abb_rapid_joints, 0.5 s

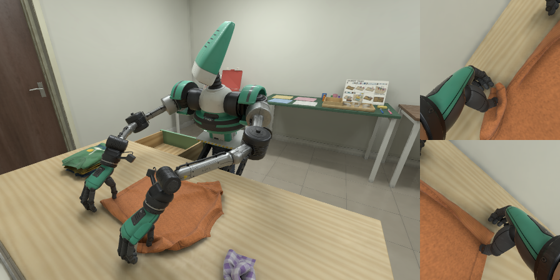R joints 76 31 -66 81 40 -69 49, 673 -127 798, 0 1 -100, 100 -1 0, 64, tips 15 7 124, 21 86 126, 4 87 126, -12 87 121, -28 89 109. L joints 87 25 -76 53 73 -53 3, 724 140 796, -5 2 -100, -91 42 5, 29, tips 15 -25 124, 21 -69 126, 4 -69 125, -13 -69 121, -28 -71 110. Torso joints 173. Base. Camera 949 519 1286, -78 -50 -38, -53 84 -1
T_ROB_R: MoveAbsJ [76.0,31.4,-66.4,80.9,39.8,-68.6,48.7], vmax, fine, tool0;
T_ROB_R: g_MoveTo 64.4;
T_ROB_R: Set_thumb [14.6,7.2,124.4];
T_ROB_R: Set_index [20.7,86.4,125.8];
T_ROB_R: Set_middle [3.9,86.7,125.6];
T_ROB_R: Set_ring [-12.5,87.0,121.3];
T_ROB_R: Set_little [-27.7,89.2,109.1];
T_ROB_L: MoveAbsJ [87.2,24.9,-76.2,53.4,73.2,-53.3,2.9], vmax, fine, tool0;
T_ROB_L: g_MoveTo 29.1;
T_ROB_L: Set_thumb [14.7,-24.6,124.3];
T_ROB_L: Set_index [20.7,-68.6,125.6];
T_ROB_L: Set_middle [3.8,-68.9,125.4];
T_ROB_L: Set_ring [-12.6,-69.3,121.4];
T_ROB_L: Set_little [-27.6,-70.9,109.5];
Set_torso [173.3];
Set_base [0.0,0.0,0.0];

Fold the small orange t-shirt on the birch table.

T_ROB_R: MoveAbsJ [77.6,30.9,-68.0,79.1,40.9,-67.6,48.6], vmax, fine, tool0;
T_ROB_R: g_MoveTo 49.2;
T_ROB_R: Set_thumb [15.3,16.2,124.4];
T_ROB_R: Set_index [20.7,79.6,125.4];
T_ROB_R: Set_middle [3.9,80.1,125.6];
T_ROB_R: Set_ring [-12.4,77.7,121.3];
T_ROB_R: Set_little [-27.7,79.6,109.2];
T_ROB_L: MoveAbsJ [86.9,25.7,-76.4,54.7,72.9,-53.3,3.5], vmax, fine, tool0;
T_ROB_L: g_MoveTo 3.2;
T_ROB_L: Set_thumb [16.5,-43.1,119.7];
T_ROB_L: Set_index [20.7,-57.7,122.8];
T_ROB_L: Set_middle [3.8,-62.2,123.4];
T_ROB_L: Set_ring [-12.6,-61.2,121.4];
T_ROB_L: Set_little [-27.8,-63.5,109.6];
